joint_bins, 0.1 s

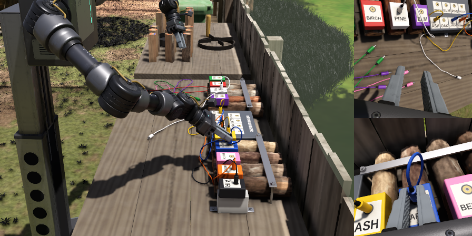R joints 57 36 -92 90 -1 -53 -88, 677 -217 981, 82 3 -57, 3 -100 0, 13. L joints 66 78 -64 115 -63 5 -69, 476 402 1145, 33 -41 -85, -32 -89 31, 27. Torso joints 917. Base. Camera 590 -1634 1701, -6 91 -42, 100 7 0

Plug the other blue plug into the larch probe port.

127 127 127 125 130 130 127 0 128 127 128 127 128 128 128 62 128 128 128 128
